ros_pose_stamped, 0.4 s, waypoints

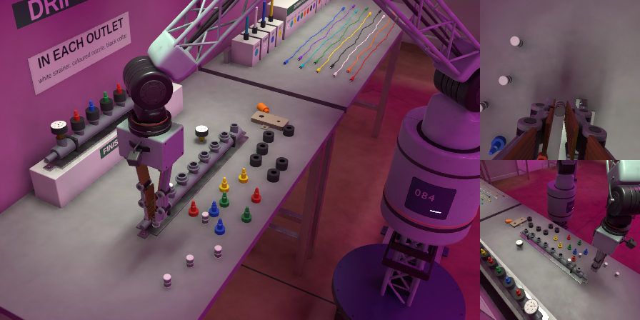R 712 -567 105, 1 -1 -100, 0 -100 1, 17. Base. Camera 1437 -3 919, -73 -35 -59, -46 89 4
pose: {position: {x: 0.7118, y: -0.5666, z: 0.1047}, orientation: {x: 1.000, y: 0.001, z: 0.005, w: 0.003}}
gripper: {position: 0.0166}
base: {forward: 0.0000, left: 0.0000, turn_left: 0.000}

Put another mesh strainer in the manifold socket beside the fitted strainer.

pose: {position: {x: 0.5578, y: -0.6048, z: 0.1404}, orientation: {x: 1.000, y: 0.001, z: 0.001, w: -0.001}}
gripper: {position: 0.0149}
base: {forward: 0.0001, left: 0.0000, turn_left: 0.000}
